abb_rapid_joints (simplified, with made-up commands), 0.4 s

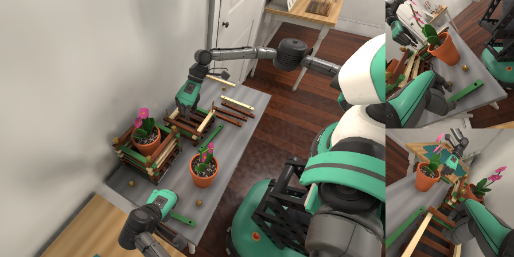R joints 101 9 -85 59 115 -67 -50, 566 102 928, 0 2 -100, -10 99 2, 11, tips 15 28 124, 15 65 126, 6 43 72, -10 41 65, -21 40 59. L joints 70 94 -71 98 128 -69 -82, 410 414 841, -1 0 -100, -25 97 0, 11, tips 15 -29 124, 15 -65 125, 6 -43 74, -10 -40 66, -21 -39 60. Torso joints 188. Base. Camera 242 513 1514, 37 -49 -79, -80 -60 0
T_ROB_R: MoveAbsJ [100.7,9.0,-85.1,59.5,115.4,-67.4,-50.3], v10, fine, tool0;
T_ROB_R: g_MoveTo 11.2;
T_ROB_R: Set_thumb [14.9,28.2,124.3];
T_ROB_R: Set_index [14.8,65.4,126.0];
T_ROB_R: Set_middle [6.0,43.2,72.0];
T_ROB_R: Set_ring [-10.2,40.9,65.4];
T_ROB_R: Set_little [-21.3,39.5,59.0];
T_ROB_L: MoveAbsJ [70.5,94.0,-71.2,98.3,127.6,-69.3,-81.9], v10, fine, tool0;
T_ROB_L: g_MoveTo 10.6;
T_ROB_L: Set_thumb [14.9,-28.5,124.5];
T_ROB_L: Set_index [15.2,-64.9,125.4];
T_ROB_L: Set_middle [6.3,-43.3,74.4];
T_ROB_L: Set_ring [-9.8,-40.3,66.5];
T_ROB_L: Set_little [-20.9,-39.4,59.5];
Set_torso [188.1];
Set_base [0.0,0.0,0.0];

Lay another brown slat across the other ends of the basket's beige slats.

T_ROB_R: MoveAbsJ [103.8,27.1,-84.1,81.3,117.0,-69.4,-44.8], v300, fine, tool0;
T_ROB_R: g_MoveTo 10.9;
T_ROB_R: Set_thumb [14.9,28.3,124.3];
T_ROB_R: Set_index [14.6,64.8,125.9];
T_ROB_R: Set_middle [6.1,43.2,74.0];
T_ROB_R: Set_ring [-10.2,40.0,65.9];
T_ROB_R: Set_little [-21.2,39.2,59.3];
T_ROB_L: MoveAbsJ [70.5,94.0,-71.2,98.3,127.6,-69.3,-81.8], v10, fine, tool0;
T_ROB_L: g_MoveTo 10.9;
T_ROB_L: Set_thumb [14.9,-28.4,124.5];
T_ROB_L: Set_index [14.9,-65.4,125.4];
T_ROB_L: Set_middle [6.2,-44.1,74.0];
T_ROB_L: Set_ring [-9.9,-40.4,66.1];
T_ROB_L: Set_little [-21.1,-39.4,59.0];
Set_base [0.0,0.1,0.0];
